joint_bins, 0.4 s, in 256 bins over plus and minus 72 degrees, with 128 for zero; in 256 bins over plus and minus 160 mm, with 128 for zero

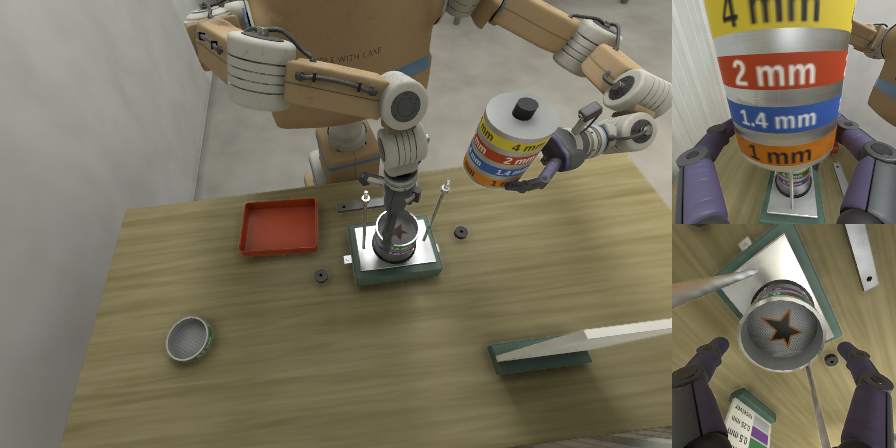R joints 110 -10 -110 74 -67 20 39, 416 4 173, 7 8 -99, -73 68 0, 116, tips 0 -67 146, 0 66 147. L joints 65 50 -54 82 -46 58 142, 443 156 350, -5 -100 0, -100 5 0, 91, tips 0 56 146, 0 -52 147. Torso joints 466. Base. Camera 720 -190 774, -49 8 -87, 27 96 -6

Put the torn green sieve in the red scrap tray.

122 127 125 126 131 123 127 237 128 128 128 128 128 128 128 128 128 128 128 128 128 154 128 128 128 128 128 128 128 128 128 128
